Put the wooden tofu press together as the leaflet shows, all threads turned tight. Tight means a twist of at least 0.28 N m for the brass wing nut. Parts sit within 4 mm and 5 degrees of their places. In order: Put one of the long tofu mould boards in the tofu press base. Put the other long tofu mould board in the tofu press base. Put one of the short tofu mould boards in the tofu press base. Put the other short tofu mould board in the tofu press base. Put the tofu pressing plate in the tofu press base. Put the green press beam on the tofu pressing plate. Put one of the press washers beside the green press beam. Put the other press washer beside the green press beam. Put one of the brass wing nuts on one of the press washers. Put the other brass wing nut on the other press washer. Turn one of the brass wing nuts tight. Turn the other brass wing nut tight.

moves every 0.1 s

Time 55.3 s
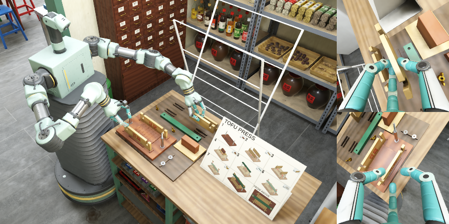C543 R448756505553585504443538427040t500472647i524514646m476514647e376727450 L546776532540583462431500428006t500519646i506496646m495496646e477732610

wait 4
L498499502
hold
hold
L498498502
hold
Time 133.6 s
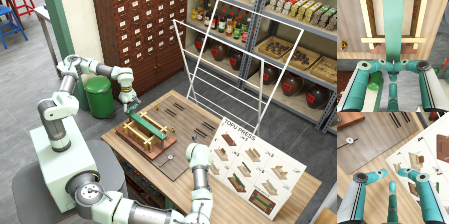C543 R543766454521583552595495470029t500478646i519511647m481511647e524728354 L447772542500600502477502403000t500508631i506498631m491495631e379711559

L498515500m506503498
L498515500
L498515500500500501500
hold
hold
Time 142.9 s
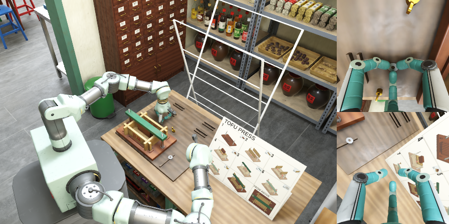C543 R543767454521583552595495470029t500478646i519511647m481511647e524728354 L493805555500600500476500403017t500517632i514492633m485492632e425729548

L499488499
L499485500
L499481500
L498480499
L498484499
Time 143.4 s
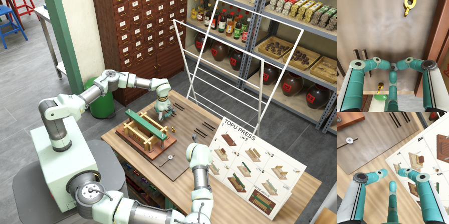C543 R543767454521583552595495470029t500478646i519511647m481511647e524728354 L494800555500600500476500403017t500517632i514492633m485492632e424725549

L498490499
hold
hold
hold
L492485498
L484470495500501500500
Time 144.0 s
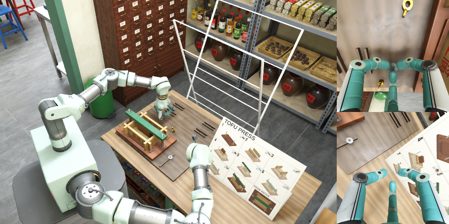C543 R543767454521583552595495470029t500478646i519511647m481511647e524728354 L493796555500600500476500403017t500517632i514492633m485492632e424723549

L472452492500503500500
L462443489500505500500
L454438487500506500500
L449439486500507500500e452471514
L445442485500508500500e452472511
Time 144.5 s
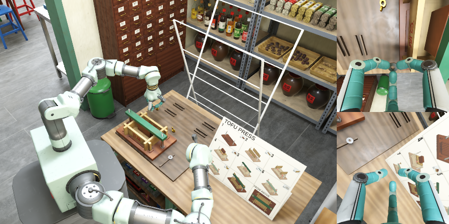C543 R543766454521583552595495470029t500478646i519511647m481511647e524728354 L478774551501600501470501405017t500517632i514492633m485492632e407710555

L442446484500509500500e449476509
L437455482500510500500
L434468481500511500500
L442496484500510500500
L456521488500509500500
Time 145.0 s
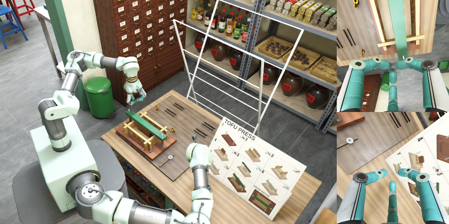C543 R543766454521583552595495470029t500478646i519511647m481511647e524728354 L454758544502600501457502410017t500517632i514492633m485492632e383704558

L475535493500506501500
L489532496
L497521498
L499511498
hold
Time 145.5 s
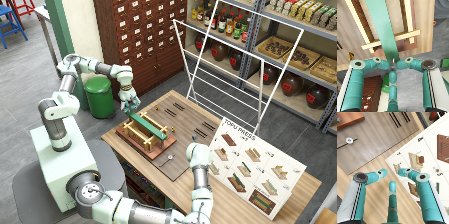C543 R543767455521583552595495470029t500478646i519511647m481511647e524728354 L448770542501600501452501412017t500517632i514492633m485492632e378709559

hold
L499499499
hold
hold
L499500499
L498501499
